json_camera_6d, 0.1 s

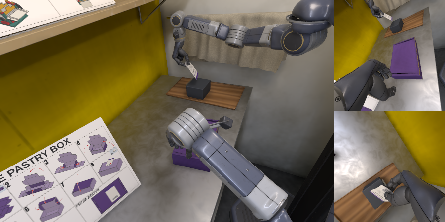R 114 -266 1029, 68 64 36, -71 45 55, 0, tips 16 40 123, 24 51 125, 6 51 123, -10 43 56, -22 42 51. L 65 129 604, 13 78 61, 19 58 -79, 31, tips 15 -24 124, 21 -70 126, 4 -70 126, -12 -70 122, -27 -73 109. Base. Camera 640, -12 -79 -61
{"right": {"position": [0.114, -0.266, 1.029], "rotation": [-0.193, 0.625, -0.756, -0.707, 0.446, 0.549], "gripper": 0.000, "thumb": [0.016, 0.040, 0.123], "index": [0.024, 0.051, 0.125], "middle": [0.006, 0.051, 0.123], "ring": [-0.010, 0.043, 0.056], "little": [-0.022, 0.042, 0.051]}, "left": {"position": [0.065, 0.129, 0.604], "rotation": [0.974, -0.213, 0.073, 0.187, 0.582, -0.791], "gripper": 0.031, "thumb": [0.015, -0.024, 0.124], "index": [0.021, -0.070, 0.126], "middle": [0.004, -0.070, 0.126], "ring": [-0.012, -0.070, 0.122], "little": [-0.027, -0.073, 0.109]}, "base": [0.000, 0.000, 0.000]}

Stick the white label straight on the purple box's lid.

{"right": {"position": [0.116, -0.253, 1.013], "rotation": [-0.029, 0.624, -0.781, -0.714, 0.534, 0.453], "gripper": 0.000, "thumb": [0.017, 0.054, 0.118], "index": [0.022, 0.047, 0.124], "middle": [0.006, 0.044, 0.119], "ring": [-0.010, 0.042, 0.056], "little": [-0.022, 0.042, 0.051]}, "left": {"position": [0.065, 0.129, 0.604], "rotation": [0.974, -0.213, 0.073, 0.187, 0.582, -0.791], "gripper": 0.031, "thumb": [0.015, -0.023, 0.124], "index": [0.021, -0.070, 0.125], "middle": [0.004, -0.070, 0.126], "ring": [-0.012, -0.070, 0.122], "little": [-0.027, -0.073, 0.109]}, "base": [0.000, 0.000, 0.000]}
